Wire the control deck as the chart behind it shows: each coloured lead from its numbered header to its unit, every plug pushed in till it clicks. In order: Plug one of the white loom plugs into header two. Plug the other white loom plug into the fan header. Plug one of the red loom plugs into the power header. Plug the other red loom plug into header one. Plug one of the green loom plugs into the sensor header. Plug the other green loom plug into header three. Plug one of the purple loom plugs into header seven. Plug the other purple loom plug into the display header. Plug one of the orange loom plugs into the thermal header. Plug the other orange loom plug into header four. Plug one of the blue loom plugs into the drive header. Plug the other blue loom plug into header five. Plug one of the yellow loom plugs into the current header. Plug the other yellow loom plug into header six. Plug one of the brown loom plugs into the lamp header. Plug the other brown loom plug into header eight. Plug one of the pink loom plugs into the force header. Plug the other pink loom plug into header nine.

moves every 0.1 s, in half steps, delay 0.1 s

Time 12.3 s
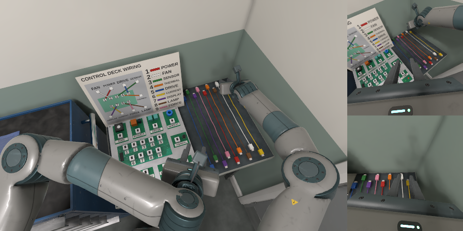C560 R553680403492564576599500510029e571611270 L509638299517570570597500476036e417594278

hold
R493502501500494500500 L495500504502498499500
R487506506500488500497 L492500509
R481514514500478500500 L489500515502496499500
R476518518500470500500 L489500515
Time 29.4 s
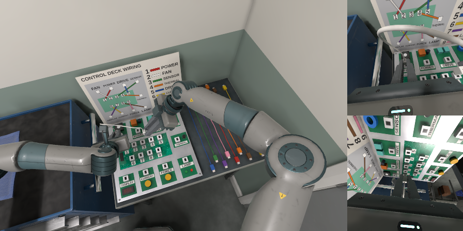C560 R459671327441579483527500404015e557599276 L425681333479572567595500530011e355621283

R410560469500494506500
R435542477
R464522486
hold
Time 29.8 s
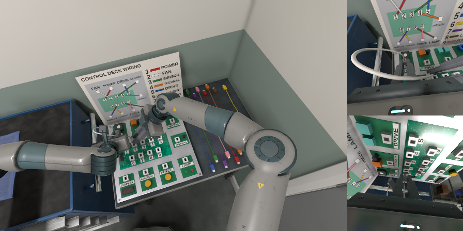C560 R445681323439577481530500405015e548604282 L425681333479572567595500530011e355621283

hold
R497498497 L499498498
hold
hold
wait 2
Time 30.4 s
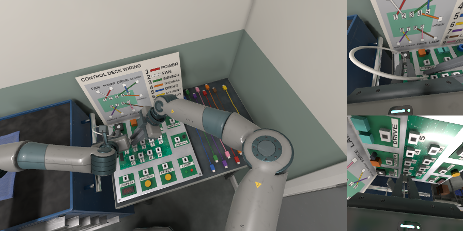C560 R444681323439577481530501405015e548605282 L425681333479572567595500530011e355621283

R502498499
R503500500 L502498499
hold
hold
R499498498
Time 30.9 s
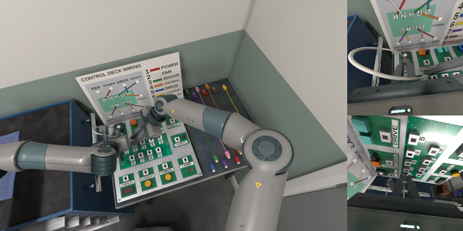C560 R445681323439577481530500405015e548605282 L425681333479572567595500530011e355621283

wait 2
R500506497 L500508497
R503516495 L502516499
R503524495 L502522499
R502524496 L500522500
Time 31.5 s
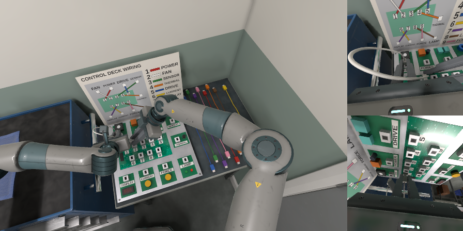C560 R445682323439577481530500405015e548605282 L426682333479572567595500530011e356621283

R500520497 L499520498
R497518497 L499518498
R497516497 L499518498
R497518497 L499520498
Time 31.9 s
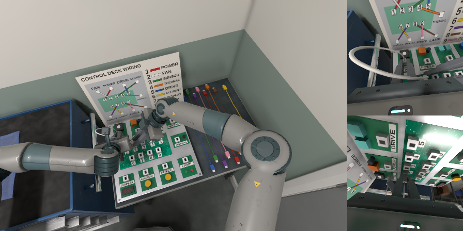C560 R445686323439577481530501405015e548607283 L426685333479571567595500530011e356624283

R497520497 L499524498
R497522497 L499526498
R497520497
hold
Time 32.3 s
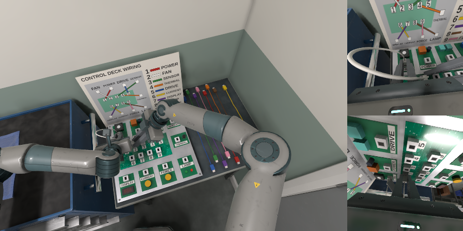C560 R445688323438576482530501405015e548609283 L426686333479570568595500530011e356625283

hold
hold
R497508497500498497514 L499514498496500498514
R497504497500498497511 L499508498496500498511
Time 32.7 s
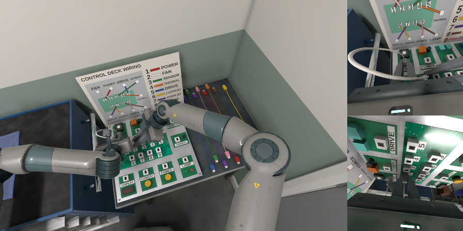C560 R445688323438576481530501405015e548610283 L426686333479570568595500530011e356625283

R496492498 L498498501
R500480497 L499480496
R514468498 L503470485
R531456508502500499496 L505462469
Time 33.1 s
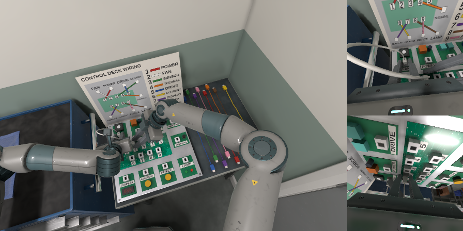C560 R445688323439577481531501405026e548609283 L426688333479571567595500530022e356626283

R556436525502494493500 L505450445e503462500
R578422538504488486495 L503438424e511424498
R594412551507480481500 L495430409e512386492
R601410556509476477496 L487430400e509370487
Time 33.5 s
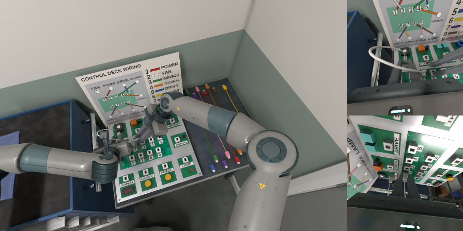C560 R452680326441579480533501406017e550604281 L427681327480571567596499530022e357620283

R605410560512470474500 L481430398e510362478
R606414559512468471497 L479432396e510374475
R604418553516466470500 L485432397e521372469
R602424544518466469500 L497432399498502501503e525388471
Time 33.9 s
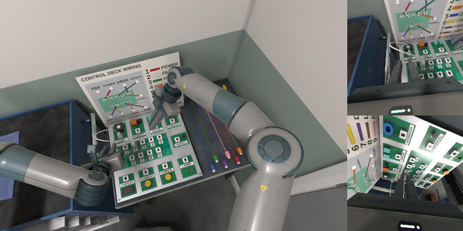C560 R468666335455586477546501411009e547596281 L425670311480571568596499529022e358599281

R595430534521464469500 L524430408498506501500e542404475
R592436527522464468500 L550432420498510501500e557412477
R588442519525462468500 L577436439498514501500e569424482
R583446513526462469505 L594444459498518501500e578442486
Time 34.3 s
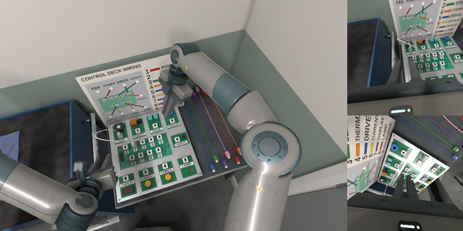C560 R484655342473594480562501422009e542589280 L427659297482571568596499527025e364583276

R580450507526464472500 L607452477498520501500e580462492
R576454503527464474500 L614458488500520500503e578476496
R571460502529464475500 L616464497500520500500e577486497
R568464502530464477500 L617468504502522499500e570492498
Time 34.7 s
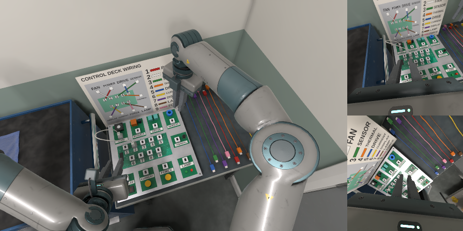C560 R497647344491599490576501436014e544581276 L443651292488571569599500517028e377574274

R566472506531464478500 L617472510502522499500
R564480510533464480503 L618474514502522499503
R562492520532464483500 L618476517502520499500
R560500527534464484500 L618476517502520499500
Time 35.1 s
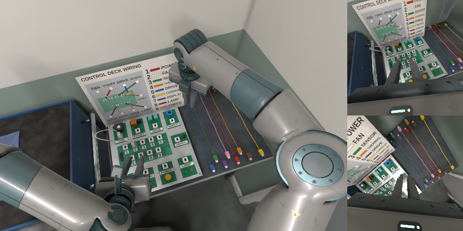C560 R508643345503600507588501452018e552575269 L461647294495571570600500506031e389573274

R558512537534464487500 L618476517502522499500e567506495
R556522544535462488503 L618476517504522499503
R554534554536464490500 L618476517504522499500
R552546563537464491500e555542481 L618476517503522497500
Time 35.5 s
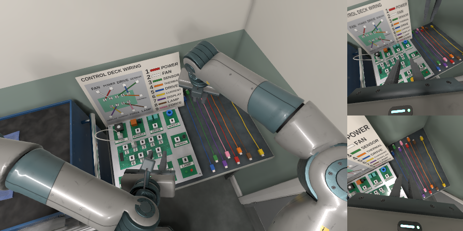C560 R517644351507596526596501470020e561576264 L480644297503571571600501495034e400573273

R550560573536464493500 L618476520502522499500
R547572581537464494504 L614478518502520499500
R545584588537464497500 L595480515502518499500
R543590592538464499500 L573484511503514497500
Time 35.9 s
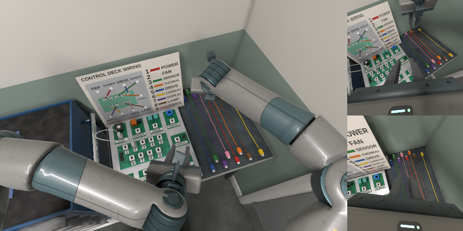C560 R526653362504589545599500490024e570584261 L499640301511570570599501484034e411575272

R540592595538462501500 L542488506
R536594596539462503503e527598513
R529600594539464506500
R518602588539466506500 L500498497
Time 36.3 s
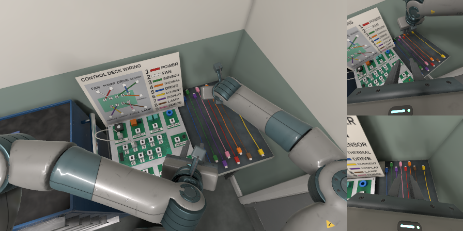C560 R532668377493579561599501510027e576598262 L508639302515569570598500479034e416576271

R508590570532472507500
R499568551525480505500
R496540530515488503500
L497496497500500500500
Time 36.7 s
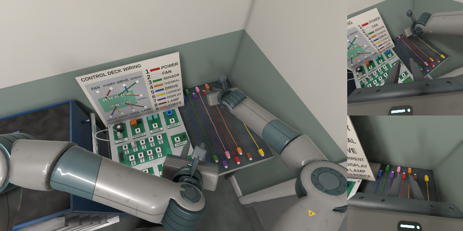C560 R534683390480567571596500527027e577612265 L509639302516569570598500478034e416576271

hold
hold
hold
hold
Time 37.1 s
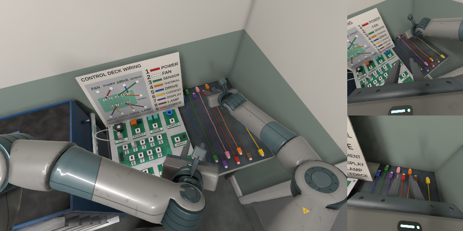C560 R534685391478564573596500529027e576615266 L509638302516569570598500478034e416576271

hold
hold
R495496497 L496498498
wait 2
L497498497
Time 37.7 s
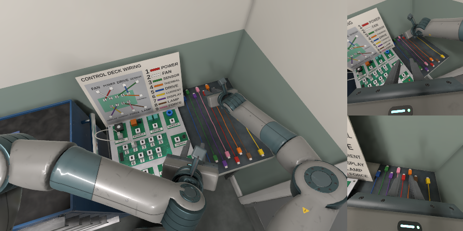C560 R534685392478564573596500529027e576615266 L509638302516569570598500478034e416576271

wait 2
R495508504 L497498497
R494520511
R490536519500498500500
R490544525
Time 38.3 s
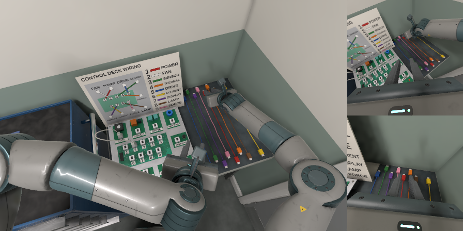C560 R533687393478564573596500529027e576616267 L509638302516569570598500478034e416576271

R488550529
R488548529
R490538522
R493528514
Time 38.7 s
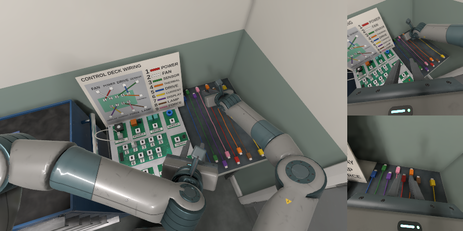C560 R532695398477565573595500530027e571622271 L509639302516569570598500478034e416576271

R495514507
hold
hold
hold
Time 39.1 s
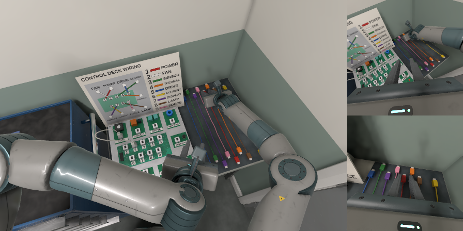C560 R531698399477564573595500530027e569625273 L509638302516569570598500478034e416576271

hold
R497498497501500502473
hold
hold
hold
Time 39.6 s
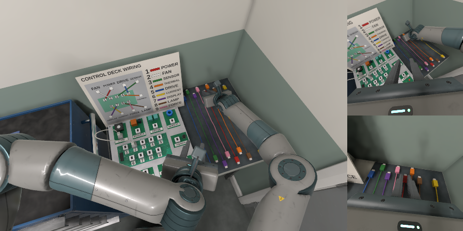C560 R531698399477564573595500530015e569625273 L508639302516569570598500478034e416576271

R497496497
R498482494499500498500
R501462489
R503436473495500497500e517456486
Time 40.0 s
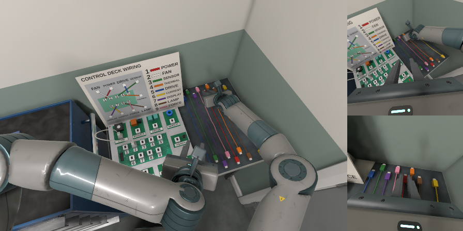C560 R531697399477564573595500530015e569625272 L509639302516569570598500478034e416577271

R509416455489502496500e526436475
R516406433485504495500e535422464
R523402417479504494500e542420453
R525402407476504494500
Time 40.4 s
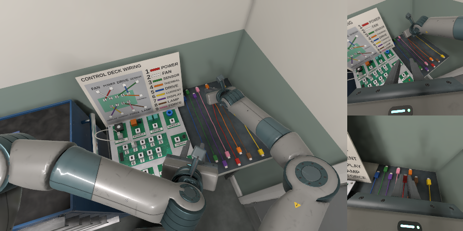C560 R533685393479568570596500529015e573616269 L509639302516569570598500478034e416576271

R528402401476506494500
R530402400475508493500
R530402400475510493500
R530402400474510494500
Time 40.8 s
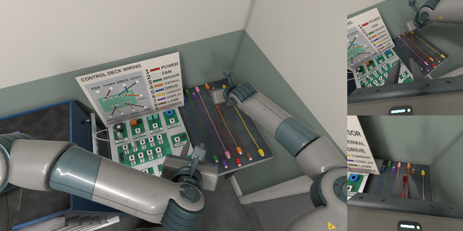C560 R538670378484577562597500525015e580604260 L509639302516569570598500478034e416577271

R531402399474512494500
R531402399473512497500e518442453
R533402400473514497500
R531402402473516497500
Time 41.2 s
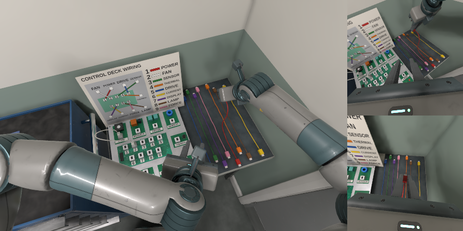C560 R544655363490584552598500519015e585594251 L509639302516569570598500478034e416577271

R534402402473518497500
R534402402473518497500
R534402402473520497500
R531400407475520498500
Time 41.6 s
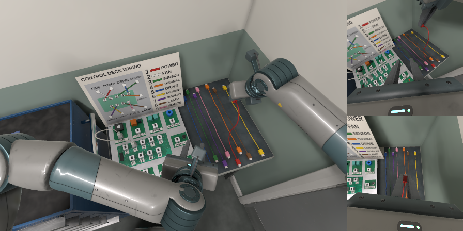C560 R550639346496592540600501509015e588585242 L509639302516569570598500478034e416577271

R529400414477522498500e490450477
R524400429480524499500e483448483
R518402445483526499500e475448493
R518412463484530500500e469452503
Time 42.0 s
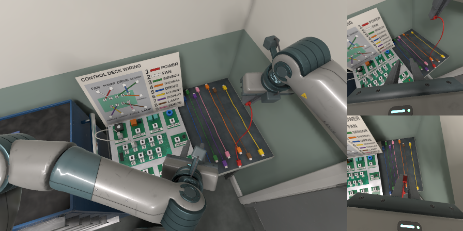C560 R554625336500595531600501498015e587579238 L509638302516569570598500478034e416576271

R520422477486534502500
R524434488486538502500
R523438490486542502500
R518444490487546503500
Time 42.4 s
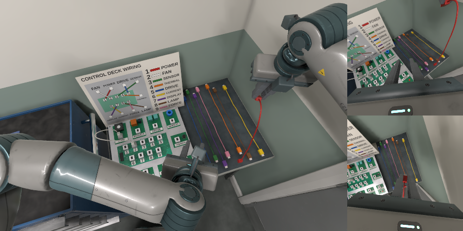C560 R558614332504597523598501479015e582572239 L509639302516569570598500478034e416576271

R512446490487548503500
R504448489485548505500
R496450490487548506500
R487452491485548507500
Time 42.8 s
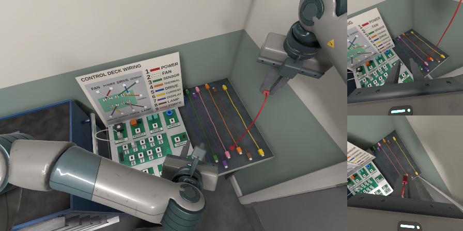C560 R560606331506599514589501455015e576567242 L509639302516569570598500478034e416576271

R478454490487548509500
R468456488487548509500
R458458488489546509500
R453462488489546509500
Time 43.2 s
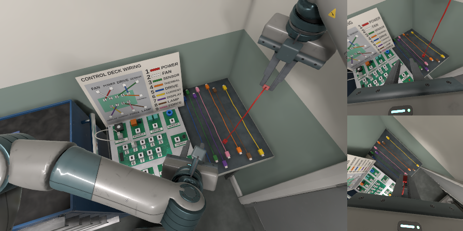C560 R557599330504600505574501433015e568562247 L509639302516569570598500478034e416576271

R447464488491548511500
R441466487489548512500e452482523
R439468487491548513500e456484519
R440470486491548513500
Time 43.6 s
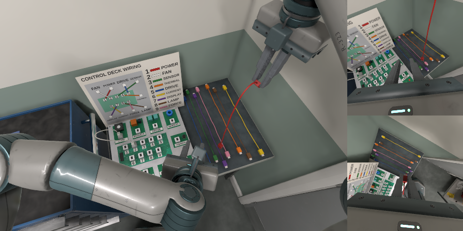C560 R549594329499600499555500416015e561559250 L509639302516569570598500478034e416576271

R440472483493548514500
R445474479495548515500
R446476478495546515500
R452478475496546517500
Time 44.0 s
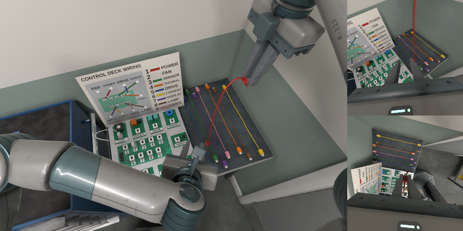C560 R540590326491600497531500405015e557557251 L508639302516569570598500478034e416577271

R458480473496546517500
R464482470497548515500
R470484468500548516500
R475488468500544516500
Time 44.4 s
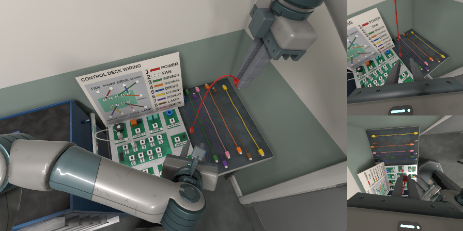C560 R534587323482598499506500400015e559555247 L509639302516569570598500478034e416577271

R482488470500538513500
R488492476501530510500
R490494482501522507500
hold
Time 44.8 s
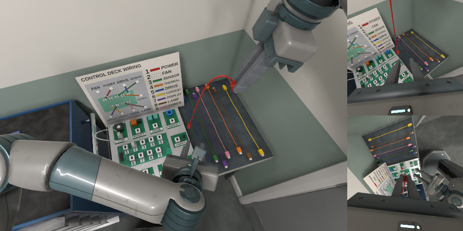C560 R532586319476597504485500401015e565554241 L509639302516569570598500478034e416577271

R495496491500506503500
hold
hold
hold
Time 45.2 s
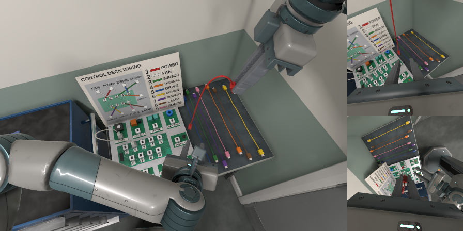C560 R531585318474597505482500402015e567555239 L509639302516569570598500478034e416577271

hold
hold
hold
hold
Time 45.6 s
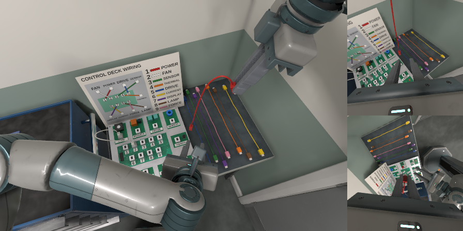C560 R531585318474597505482500402015e567555239 L509639302516569570598500478034e416577271

hold
hold
hold
hold
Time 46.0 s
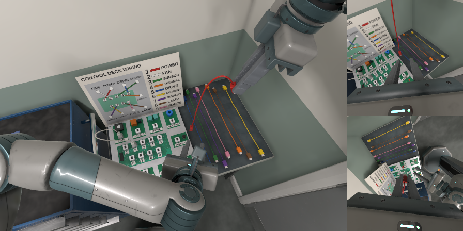C560 R531585318474597505482500402015e567555239 L509639302516569570598500478034e416577271

hold
hold
hold
R494498505 L495514510
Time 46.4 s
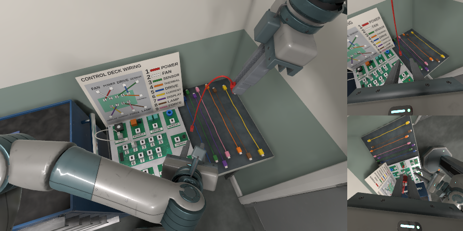C560 R531585318474597505482500402015e567555239 L509639302516569570598500478034e416577271

R489498512 L490532525
R486498517 L482558547
R486498520 L479576561e481550530
R488498513 L479574558e481548527
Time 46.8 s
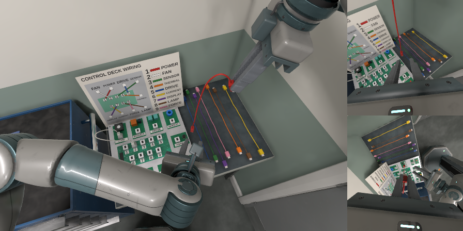C560 R530585320474597505482500402015e566555240 L507644307515569570598500478034e415579273

L484558546
L491534526
hold
L497504503
